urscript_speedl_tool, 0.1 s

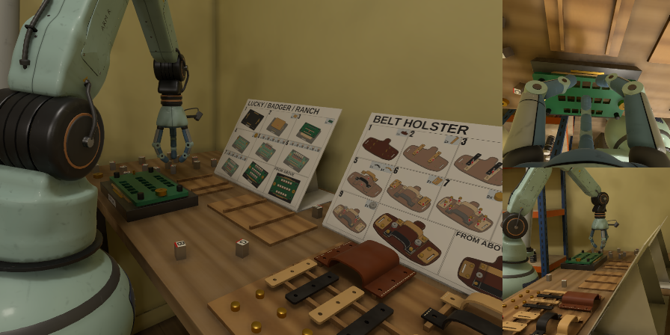R -223 227 900, 0 100 -1, 22 0 -97, 34, tips 0 -25 146, 21 13 147, -22 12 146. Base. Camera 337, 1 27 96, 100 -3 0

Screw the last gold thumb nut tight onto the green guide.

speedl(in_tool([-0.064, -0.048, 0.000, 0.00, 0.00, -0.93]), a=5)
rq_move(183)
set_thumb([0.000, 0.000, 0.000])
set_index([0.000, 0.000, 0.000])
set_middle([0.000, 0.000, 0.000])
set_base([0.002, 0.003, 0.00])
